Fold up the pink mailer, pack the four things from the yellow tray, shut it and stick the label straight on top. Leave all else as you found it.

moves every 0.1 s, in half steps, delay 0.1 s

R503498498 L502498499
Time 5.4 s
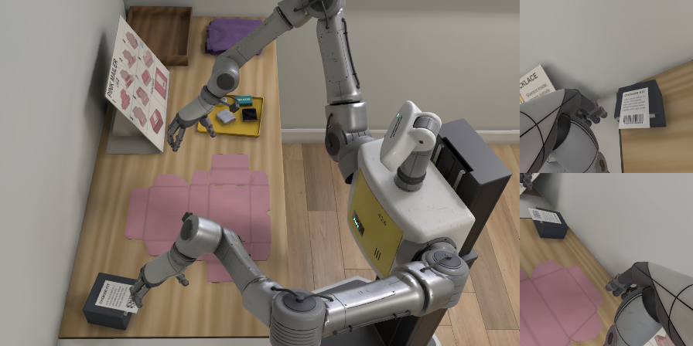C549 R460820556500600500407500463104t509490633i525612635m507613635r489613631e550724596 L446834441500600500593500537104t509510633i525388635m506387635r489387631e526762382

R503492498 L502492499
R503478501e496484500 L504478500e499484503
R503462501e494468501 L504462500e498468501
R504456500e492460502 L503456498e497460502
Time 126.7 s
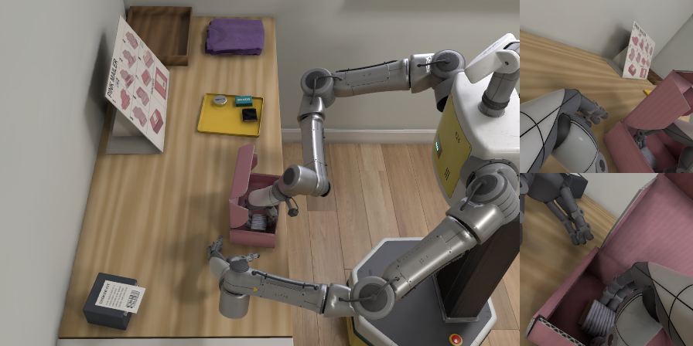C549 R509871519500600500401500512047t513517634i525580635m507581635r490581631e555807602 L494860488547541578588484455103t509508634i525389635m506389635r488389632e578819428

Rt499496500i500506500m500506500r500506500
Ri500506500
Rt500498500r499504500
Rt500501500
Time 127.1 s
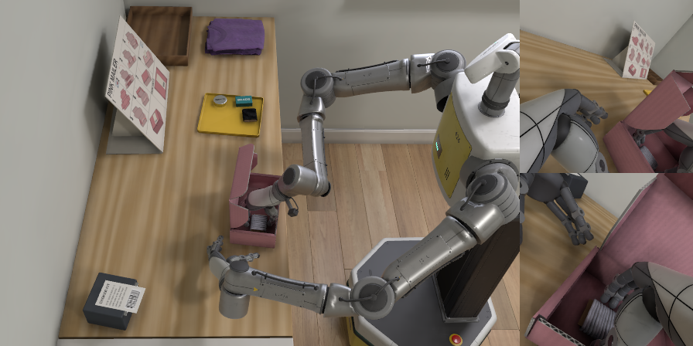C549 R509871519500600500401500512056t513514634i525586635m507586635r490586631e555807602 L494860488547541578588484455103t509508634i525389635m506389635r488389632e578819428

R501474502
R501438502
R507414503e489454505
R516412504e490450511
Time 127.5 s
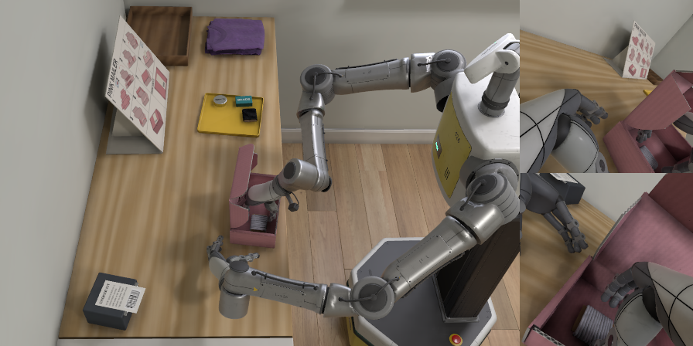C549 R509862519500600500401500512055t513515634i525587635m507587635r489587631e555804603 L494860488547541578588484455103t509508634i525389635m506389635r488389632e578819428

R543428509e494462513
R575450515e499480522
R585470540500498500500e505492544
R572484576
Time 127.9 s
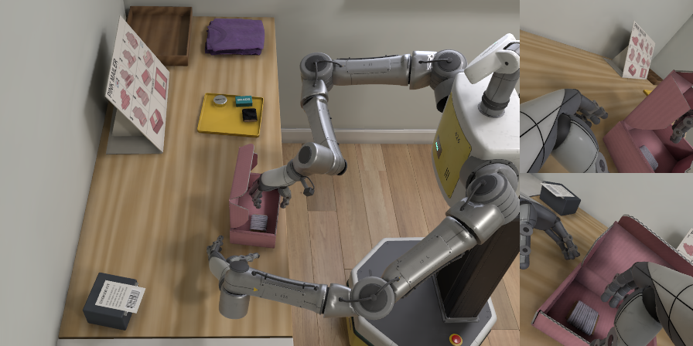C549 R520849521500600500401500512055t513515634i525587635m507587635r489587631e553796607 L494860488547541578588484455103t509508634i525389635m506389635r488389632e578819428

R552492604502496499500
R533498620501494497500
R524500628501494497500e549488627
R523502629502496499500e559482623
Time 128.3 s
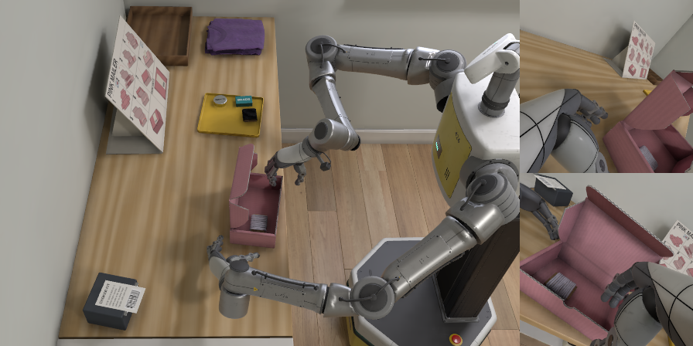C549 R530847544499600499400500508055t513515634i525587635m507587635r489587631e559795628 L494860488547541578588484455103t509508634i525389635m506389635r488389632e578819428

R507502627502496499500e568478620
R482502624502494499500e574474610
R466504621501492497500e579472599
R462506622500492500500e578468586
